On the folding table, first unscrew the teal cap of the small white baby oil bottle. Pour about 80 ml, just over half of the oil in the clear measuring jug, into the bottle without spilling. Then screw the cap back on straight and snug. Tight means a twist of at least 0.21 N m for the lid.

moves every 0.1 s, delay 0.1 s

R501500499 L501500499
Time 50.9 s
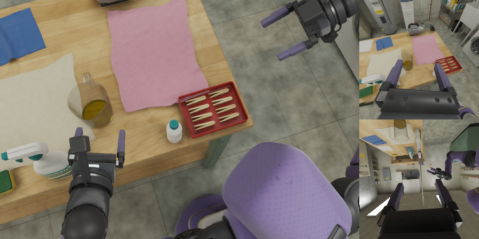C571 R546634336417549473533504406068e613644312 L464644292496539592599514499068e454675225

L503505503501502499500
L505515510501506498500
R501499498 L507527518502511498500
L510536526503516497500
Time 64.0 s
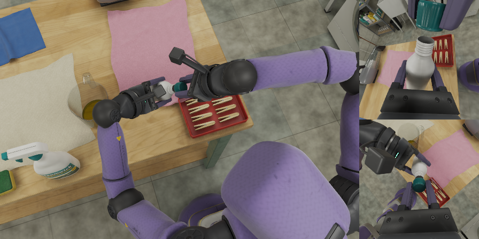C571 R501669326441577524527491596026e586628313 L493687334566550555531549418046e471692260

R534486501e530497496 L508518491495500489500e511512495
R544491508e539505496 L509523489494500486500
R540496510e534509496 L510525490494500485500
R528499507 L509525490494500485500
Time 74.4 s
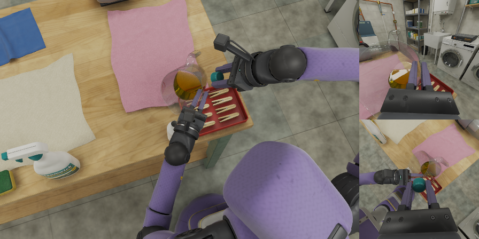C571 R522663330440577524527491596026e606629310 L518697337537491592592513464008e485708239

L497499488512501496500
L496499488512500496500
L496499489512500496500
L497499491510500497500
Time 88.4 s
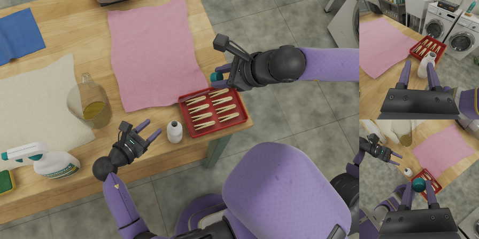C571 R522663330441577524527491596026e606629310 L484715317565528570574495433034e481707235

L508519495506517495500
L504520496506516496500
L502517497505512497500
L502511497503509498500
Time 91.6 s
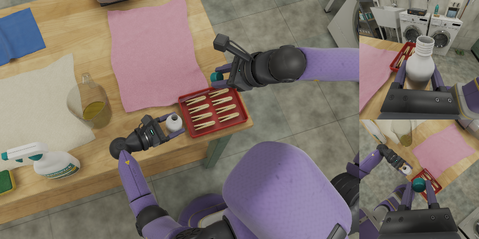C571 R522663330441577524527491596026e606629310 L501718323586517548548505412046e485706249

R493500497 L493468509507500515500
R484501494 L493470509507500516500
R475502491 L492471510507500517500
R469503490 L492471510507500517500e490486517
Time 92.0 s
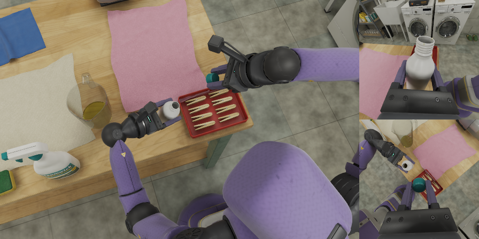C571 R518664329441577524527491596026e602628311 L498704328580532550544524414046e479702252

R470505492 L492471509507500516500
R475507494 L493472508507500515500
R484508497 L495477507506500513500
R492508500 L497483505504500509500
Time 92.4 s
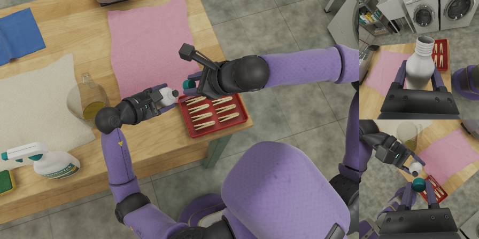C571 R505666326441577524527491596026e589627313 L494691332570546554535543417046e474695258

L500491502502500505500
R501501499
hold
hold
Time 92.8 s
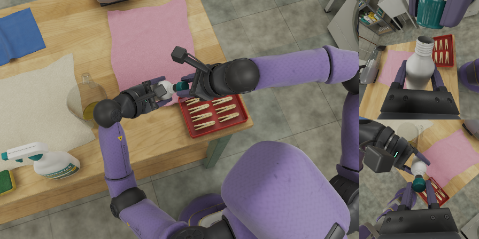C571 R502669326441577524527491596026e587628313 L493687334566551556531549419046e472692260

hold
L501499499
hold
R503499499
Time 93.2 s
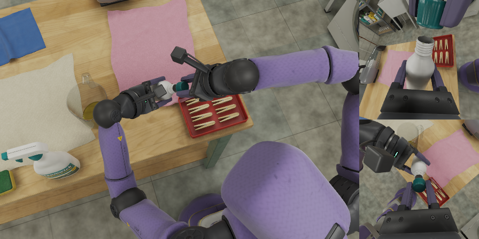C571 R502669326441577524527491596026e586628313 L493687334566550556531549419046e472692260

hold
R502500499
hold
hold
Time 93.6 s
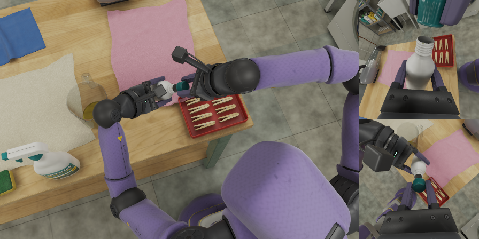C571 R502669327441577524527491596026e587628313 L493687334566550556531549419046e472692260

R499501499
R496504500
R494505501
R494506501500500501500
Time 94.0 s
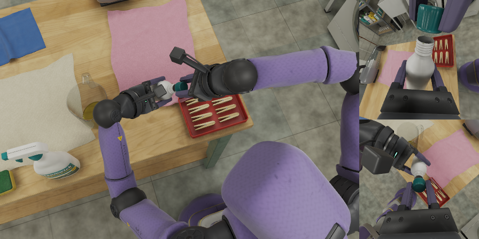C571 R501670327441577524527491596026e585628313 L493687334566550556531549419046e472692260

R495507501
R497506501
R498504500
R499503499498502501500e495501500
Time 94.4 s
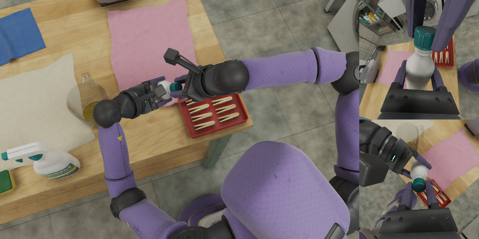C571 R498673328440577524527491596026e583630314 L493687334566550556531549419046e472692260

R500501499487516505500
R501500500476531509500 L502498499500500500500
R501500500472537511500
R501501499471538512500
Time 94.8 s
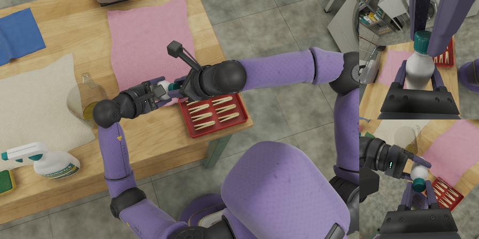C571 R497674328440577523549512586026e582630314 L493687334566550556531549419046e472692260

R501501499471538512500
R501501499470538512500e497500500
R501501499470538512500
R501501499471538511500
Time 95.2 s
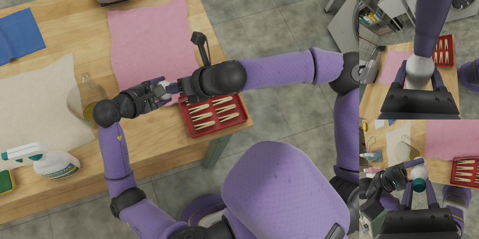C571 R497674328440576523579553532026e582630314 L493687334566550556531549419046e472692260

R501501499470538511500
R501501499470538512500
R502501499470538512500
R502501499470538512500
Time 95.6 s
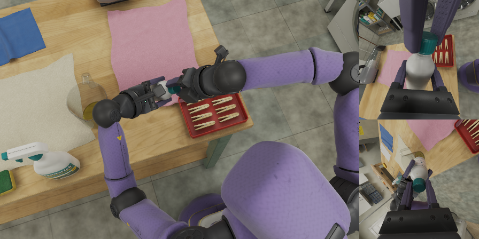C571 R497674328440576523566564460026e582630314 L493687334566550556531549419046e472692260

R501501499470538511500
R501501499470538511500e496501500
R501501498470538512500
R501501498471538512500 L502498498
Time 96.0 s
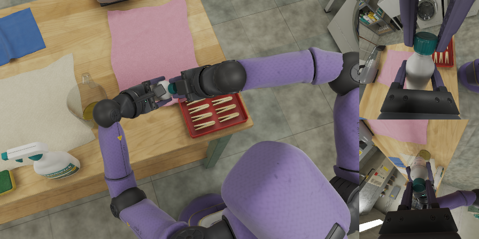C571 R497674328440577523516540410026e582630314 L493687334566550556531549419046e472692260

R501501499470538511500
R501501499470538511500
R501501499471538512500
R501501499470538512500e497501500
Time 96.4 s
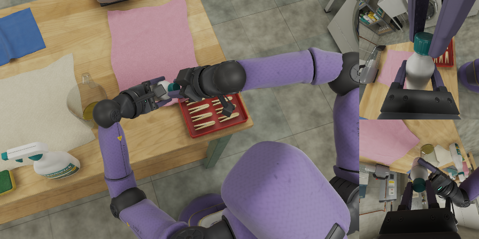C571 R497674328440577523457494410026e582631314 L493687334566550556531549419046e472692260

R501500499470538512500
R501500499470538512500
R501500499470538512500
R501501499471537511500
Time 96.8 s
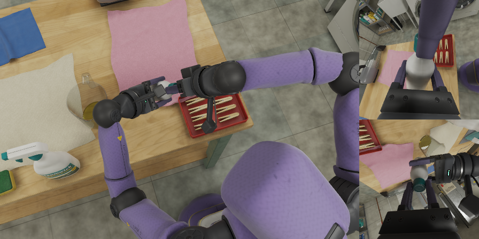C571 R497674328440577523422451460026e582630314 L493687334566551556531549419046e472692260

R501501499475533510500
R501500499478528509500
R501500499481524508500
R501500499483522507500
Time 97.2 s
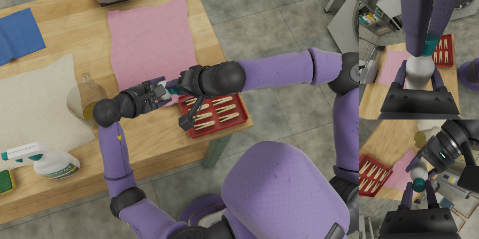C571 R497674328440577523426436521026e582631314 L493687334566551555530549418046e472692261

R501500499484520506500
R501500499486518505500
R501500499488515505500e497500500
R501500499490513504500
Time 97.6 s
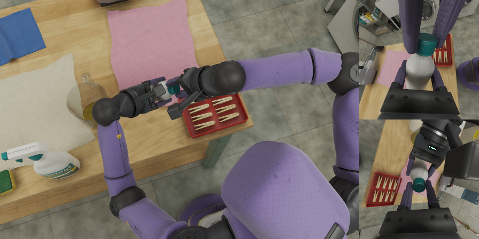C571 R497674328440577523441438552027e581631315 L493687334567551554529548417046e472692261

hold
R501500500497504502500
hold
R501500499498503501500
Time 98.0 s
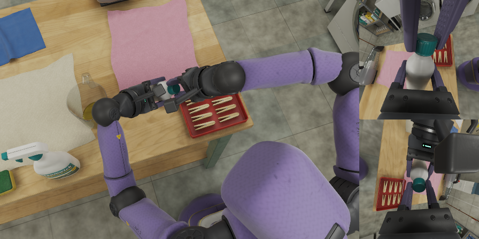C571 R497674328440577523448441561026e581631314 L493687334567552554529548417046e472691261

R501500499
R501500499498503501520
hold
hold
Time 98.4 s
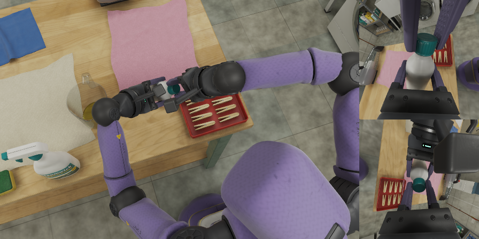C571 R497674328440577523448441562030e581630314 L493687334567551554529548418046e472692261

hold
R503498498
R512487495
R522475492500499500500 L502500498
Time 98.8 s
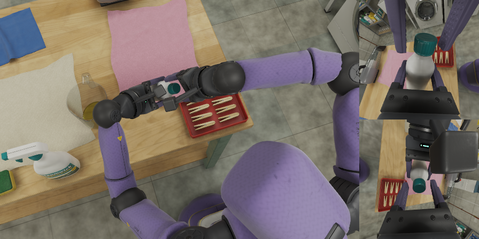C571 R497674328440577523450441564046e581630314 L493687334566550556531549419046e472692260

R532474494503496499500 L504505496499500497500
R538479498506492497522 L505511494497500493500
R538488503509489496500 L507518492495500489500
R534497507510487496500 L508523490494500486500
